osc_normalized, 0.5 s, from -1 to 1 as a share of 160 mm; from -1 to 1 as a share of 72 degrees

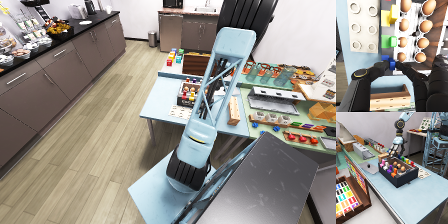R 347 -569 912, 18 -1 -98, 58 -81 11, 12, tips 0 -18 176, 30 114 166, 0 17 178, -30 114 166. Camera -2 153 1583, 48 -41 -77, -65 -76 0

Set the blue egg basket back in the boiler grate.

[0.000, -0.002, 0.021, 0.000, 0.000, 0.000, 1.00, 0.000, 0.072, -0.032, 0.000, -0.045, 0.039, 0.000, -0.110, -0.051, 0.000, -0.042, 0.037]
